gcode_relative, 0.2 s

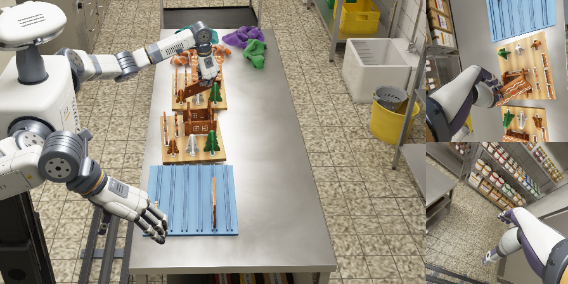R 366 -507 1430, 0 0 -100, 100 0 0, 96, tips 15 -12 123, 21 106 124, 4 106 125, -13 107 122, -28 104 102. L 495 624 1127, -19 54 -82, -47 68 56, 3, tips 15 -37 125, 24 -56 125, 6 -56 125, -10 -42 56, -22 -42 51. Base. Camera 511 -1254 2189, 1 81 -59, 100 -1 1

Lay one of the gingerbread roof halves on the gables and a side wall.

T2 G91 G1 X-6.2 Y39.8 Z-11.8 A2.6 B3.8 C-7.0 S0.0
